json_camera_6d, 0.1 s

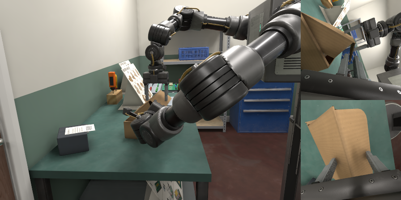R 29 -9 1002, 4 97 25, 97 2 -25, 79. L 21 34 868, 18 -27 95, 51 -80 -32, 14. Base. Camera 396, -4 -97 -24
{"right": {"position": [0.029, -0.009, 1.002], "rotation": [0.249, -0.251, 0.936, 0.968, 0.021, -0.252], "gripper": 0.079}, "left": {"position": [0.021, 0.034, 0.868], "rotation": [-0.841, -0.541, 0.004, 0.510, -0.797, -0.324], "gripper": 0.014}, "base": [0.000, 0.000, 0.000]}

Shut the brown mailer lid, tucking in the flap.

{"right": {"position": [0.029, -0.002, 1.005], "rotation": [0.249, -0.251, 0.936, 0.966, 0.130, -0.222], "gripper": 0.071}, "left": {"position": [0.004, 0.035, 0.865], "rotation": [-0.878, -0.463, -0.120, 0.478, -0.831, -0.285], "gripper": 0.035}, "base": [0.000, 0.000, 0.000]}
